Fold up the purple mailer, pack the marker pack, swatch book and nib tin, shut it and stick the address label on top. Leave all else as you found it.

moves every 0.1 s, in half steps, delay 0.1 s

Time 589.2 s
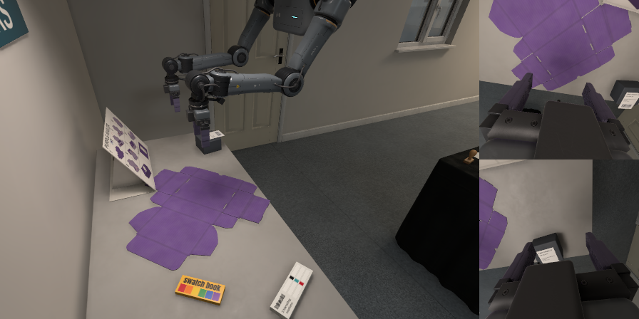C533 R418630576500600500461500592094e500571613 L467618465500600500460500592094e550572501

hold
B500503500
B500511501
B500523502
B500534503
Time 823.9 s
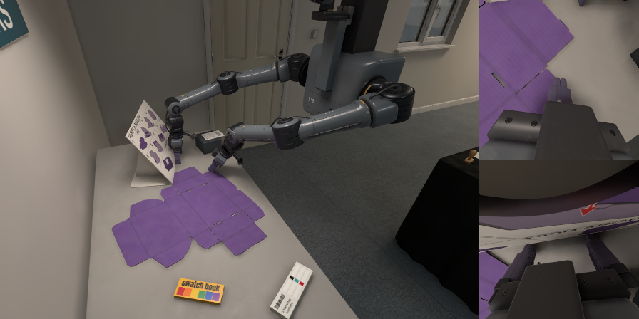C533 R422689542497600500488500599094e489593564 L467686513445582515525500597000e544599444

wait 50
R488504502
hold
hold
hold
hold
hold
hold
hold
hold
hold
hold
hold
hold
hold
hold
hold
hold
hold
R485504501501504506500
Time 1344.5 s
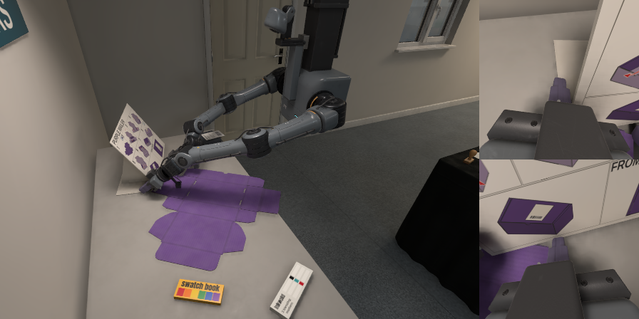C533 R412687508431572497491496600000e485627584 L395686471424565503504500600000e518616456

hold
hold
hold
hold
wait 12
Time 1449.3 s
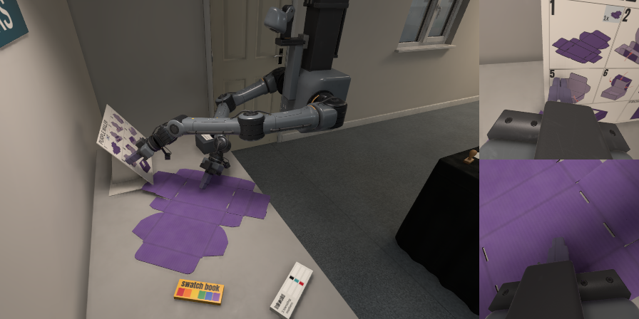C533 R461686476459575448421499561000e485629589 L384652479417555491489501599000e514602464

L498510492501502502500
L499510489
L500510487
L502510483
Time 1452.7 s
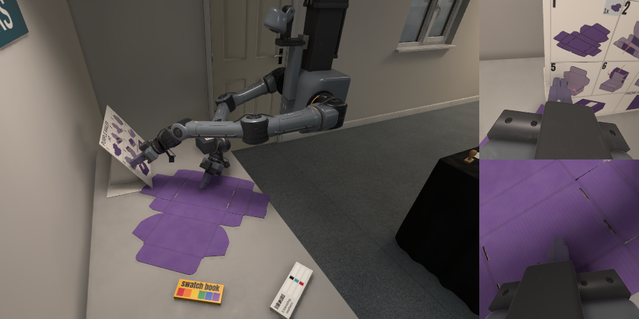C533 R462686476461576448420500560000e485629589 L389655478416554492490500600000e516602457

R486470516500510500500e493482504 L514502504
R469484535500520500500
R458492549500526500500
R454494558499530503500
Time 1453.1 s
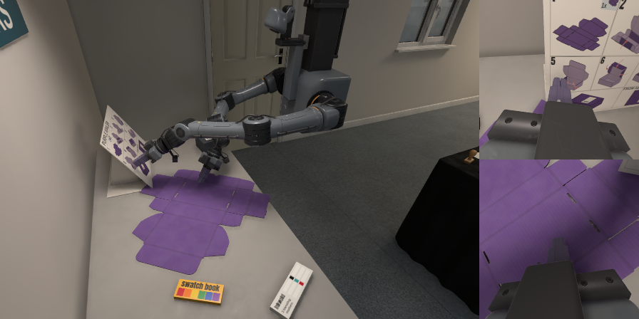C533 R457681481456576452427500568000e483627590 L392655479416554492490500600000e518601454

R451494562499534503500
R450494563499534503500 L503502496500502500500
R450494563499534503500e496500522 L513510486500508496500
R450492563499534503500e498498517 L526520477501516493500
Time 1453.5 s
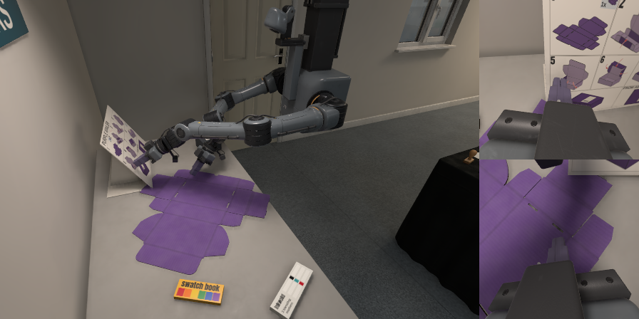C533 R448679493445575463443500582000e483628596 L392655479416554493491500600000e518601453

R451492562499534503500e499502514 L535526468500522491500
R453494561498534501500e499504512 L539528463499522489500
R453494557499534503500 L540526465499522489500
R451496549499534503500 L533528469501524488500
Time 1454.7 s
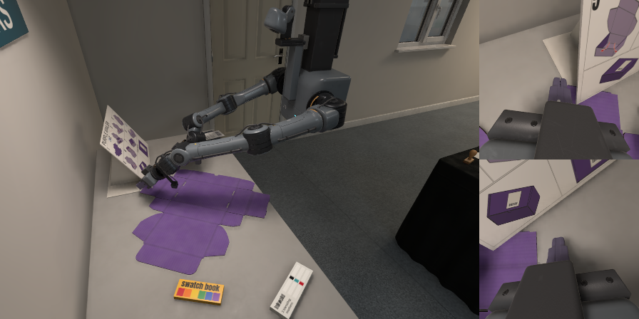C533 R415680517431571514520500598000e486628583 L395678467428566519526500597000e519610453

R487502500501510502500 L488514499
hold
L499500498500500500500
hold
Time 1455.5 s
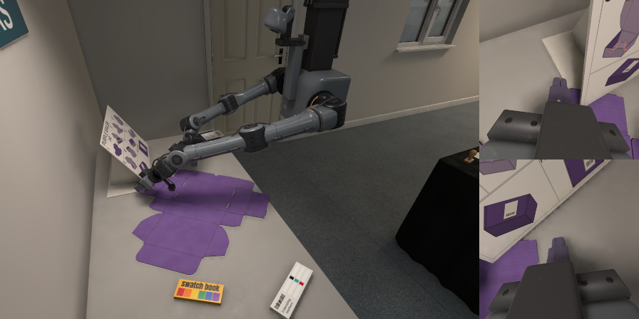C533 R412680517432571519526500597000e487626578 L392680467428567520527500596000e516613461

R468512474500494500500 L480512501500502500500e481538596
R461512473500494500500 L482500509e491534568
R468508478498496501500 L489492506498502501500e500518521
R484502483498496501500 L499502498
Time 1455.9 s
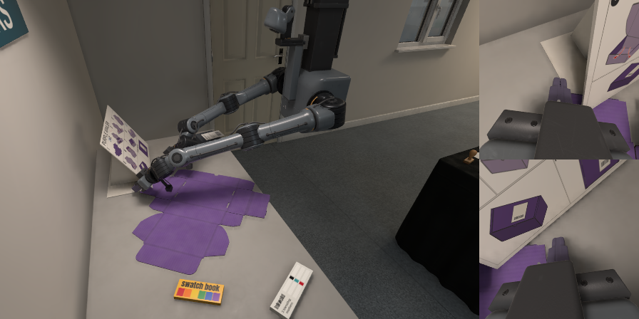C533 R407682513431571517523499597000e489622572 L389681468429567521528500596000e513619474

hold
hold
hold
hold
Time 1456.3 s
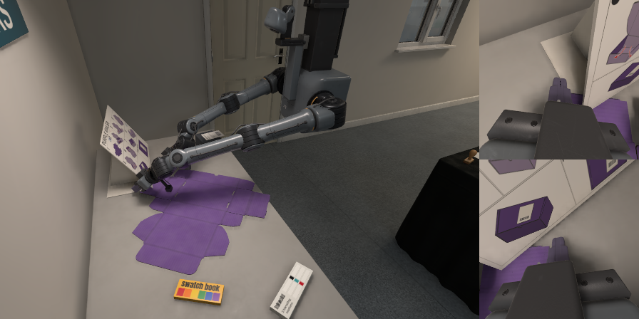C533 R405683511431571515522500598000e489621570 L389681468429567521529500596000e514620475

hold
L501500497
hold
hold
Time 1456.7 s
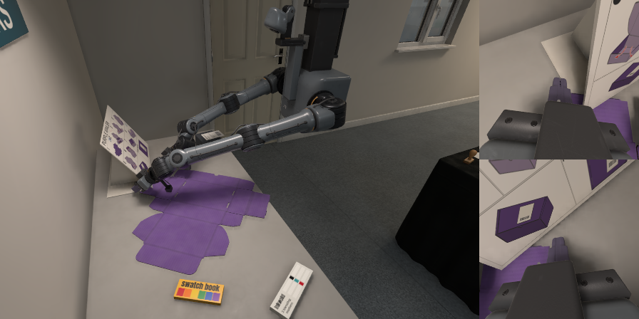C533 R405683511431571515522500598000e489621570 L389681468429567521529500596000e514620475

hold
hold
Re499502498 L502498499e497494495
R500498500 Le497488486
Re496514502 Le499492473
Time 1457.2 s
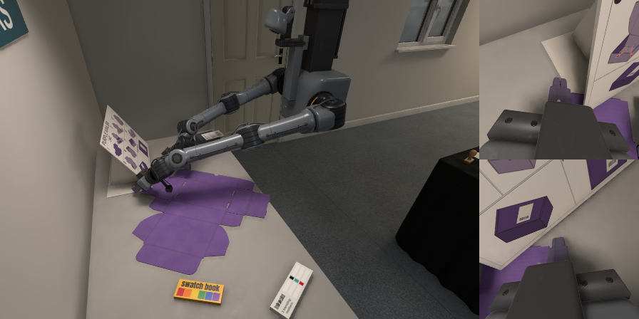C533 R405683511431571515522500598000e489621570 L390681468429567521529500596000e513619474

Re496518505 Le502494465
Re495522503 Le504498464
Re496522502 Le504502469
Re496524500 Le503506476
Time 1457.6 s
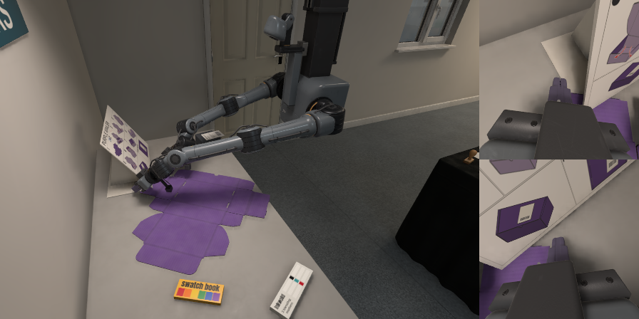C533 R405683511431571515522500598000e488625571 L390681468429567521529501596000e514618467

Re497522499 Le503508480
Re497522499 L500500500e503510485
Re499520498 Le502510490
R500500500e499516498 Le501508493
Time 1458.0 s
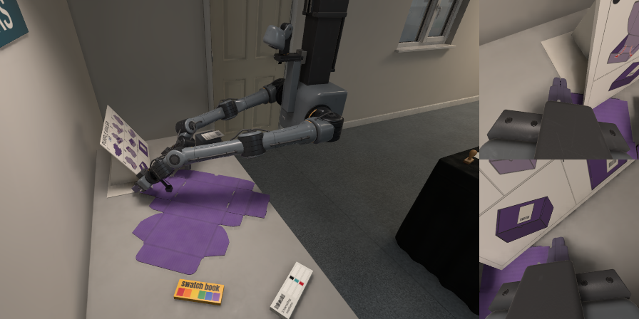C533 R405682511431571515522500598000e487630571 L390681468429567521529500596000e514620463

R500502500e501512497 L500502500e502508495
Re502510499
hold
hold
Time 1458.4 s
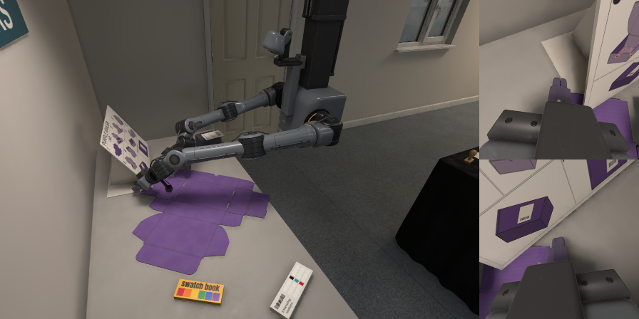C533 R405682511431571515522500598000e487633571 L389681468429567521529501596000e515621461

hold
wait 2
L493506504502496499500
R498504501500502500500 L488510507502494499500
R496512497 L489512513
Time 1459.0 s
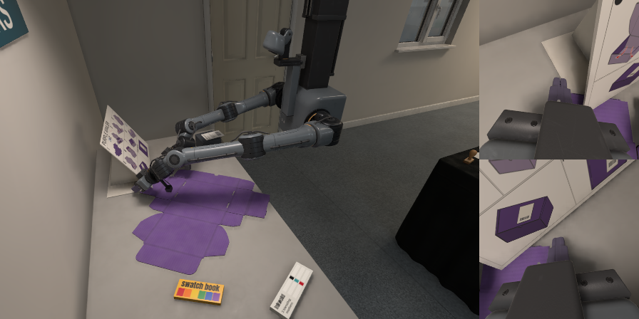C533 R405683511431571515522500598000e487633571 L389682468429567521527500596000e514622463

R497516490 L492512515
R500518487 L496512514500498500500
R498516488 L498512508
R496512493 L498510505
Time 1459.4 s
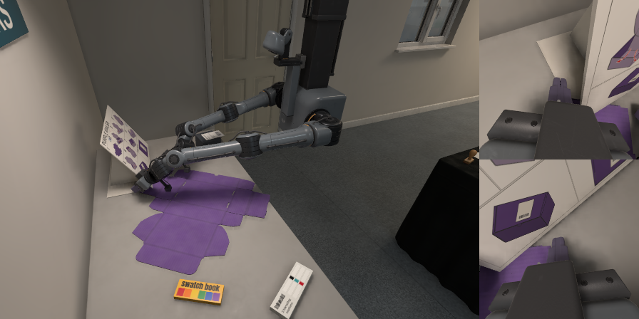C533 R404686509431571516523500597000e488634568 L387684471428567519526499597000e512625469

R497508495 L497510504
R498510492 L496508502
R498510492 L499508503
hold
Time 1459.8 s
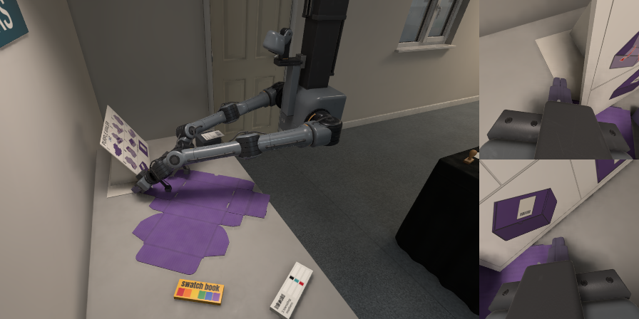C533 R404686508431570517523499597000e489633566 L386686472428567519525500597000e512627472

R497510495
hold
hold
R498510496
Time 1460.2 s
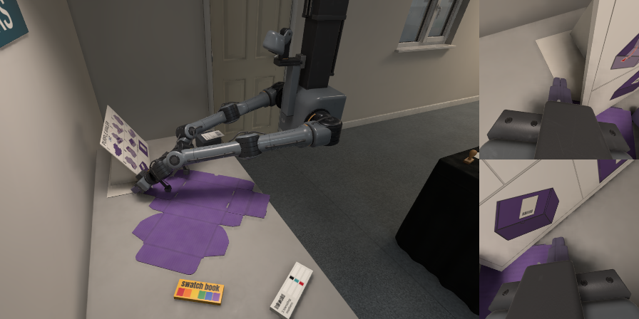C533 R404686508431570517523499597000e490633566 L386686472428567519525500597000e512627472

R499510494 L503508505
L504508507
R498510492 L505508509
hold
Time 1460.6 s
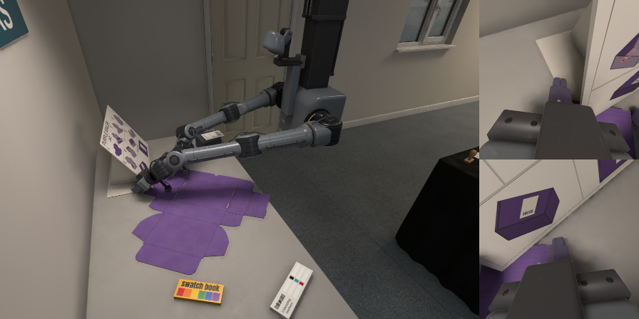C533 R404686507431570517523499597000e490633565 L386686472428567519525500597000e512627472

R499510489497498499500 L503508510
L502508512
R498510488
L503508510
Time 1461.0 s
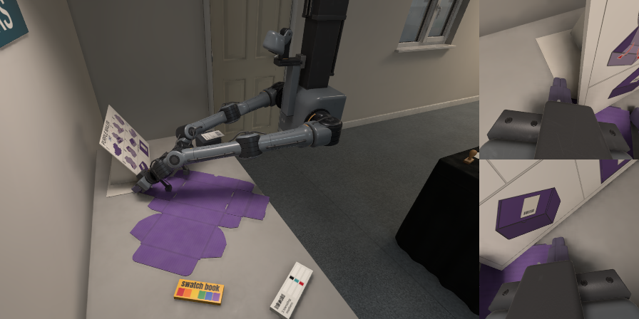C533 R403686507431570518523498597000e490633564 L387686473428567519525500597000e512626470

R500510487 L503508510
R499510485
L504508512
hold
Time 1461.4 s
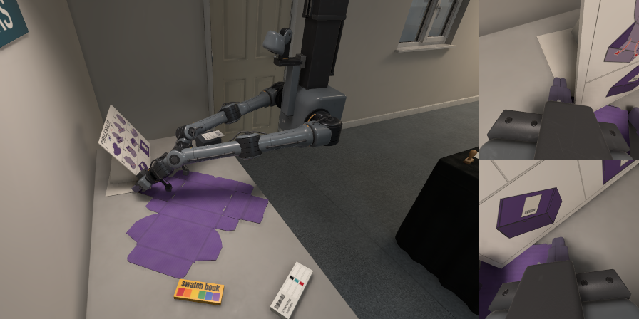C533 R403686507431570518524498597000e491632563 L387686473428567518524500597000e512626470

hold
hold
R501510484 L503508510
hold
L503506510
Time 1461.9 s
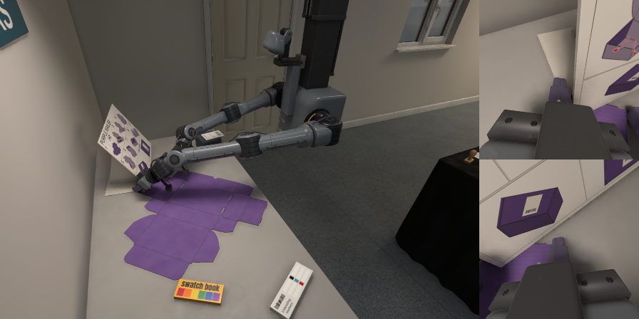C533 R403686507431570518524498597000e491632563 L387686473428567518525500597000e512626469

R501510484
R500510482 L504508512
L505508513
R499510480
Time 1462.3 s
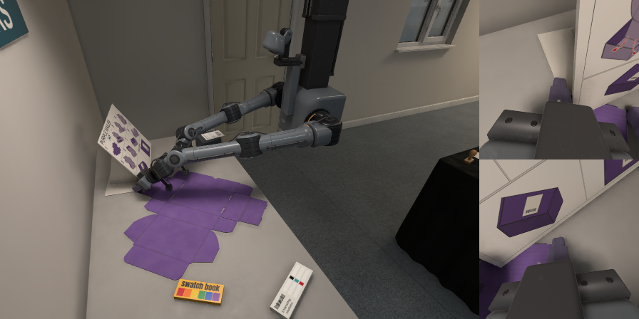C533 R403686507431570519524498597000e492632562 L387686473428567518524500597000e512626469

hold
hold
R499510480 L505508513
R498510479 L506508515
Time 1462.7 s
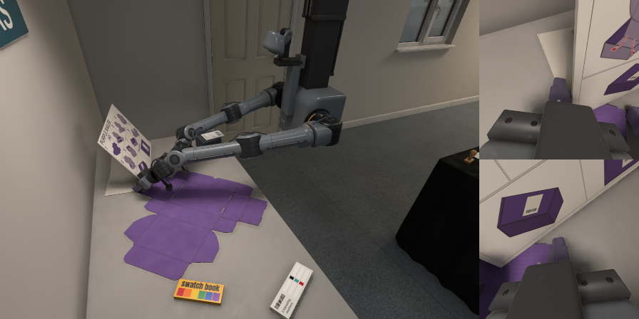C533 R403686507431570519524497597000e492631561 L387686473427566518524500597000e513625468

hold
hold
R498510479 L507508517
R497510477 L508508519
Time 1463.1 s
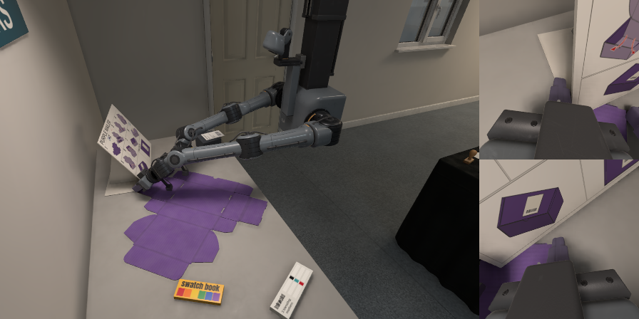C533 R403686506432570519524497597000e493631561 L387686473427566518524500597000e513625468

hold
hold
hold
R497510477 L509508520
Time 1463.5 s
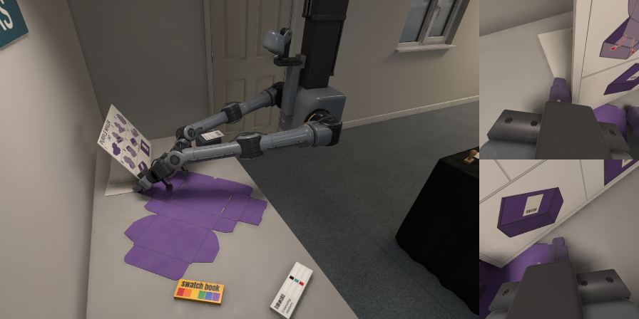C533 R403686506432570520524497597000e493631560 L387686473427566517523501597000e513625467

R496510475 L509508522
hold
hold
R496510475e501510502 L510508527503506496500
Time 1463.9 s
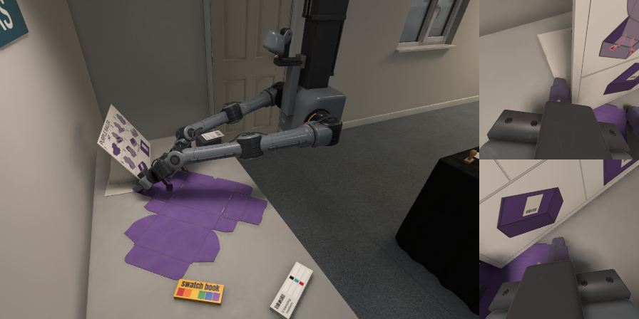C533 R403686506432570520524496597000e493631559 L387686473427566517523501597000e513625466

R495510473e502514504
hold
hold
hold
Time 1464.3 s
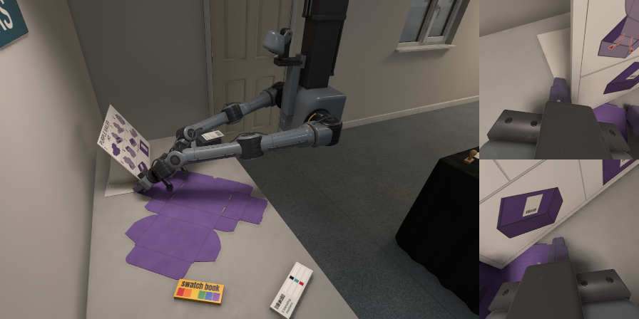C533 R402686506432571520524496597000e493631560 L387686473427566516523501597000e513625466

hold
hold
hold
hold
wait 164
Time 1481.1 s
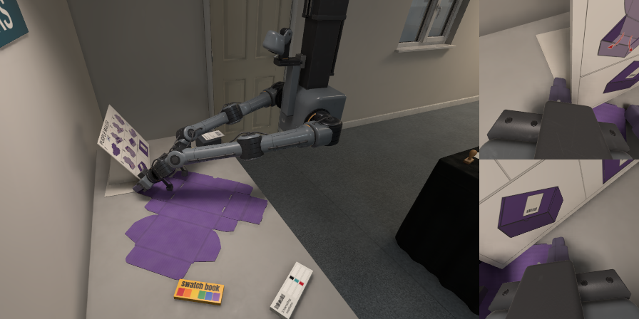C533 R402686506432571520525496597000e493631560 L387686473427566517523501597000e513625465

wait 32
R498510474
R497510472
Re501512502
hold
hold
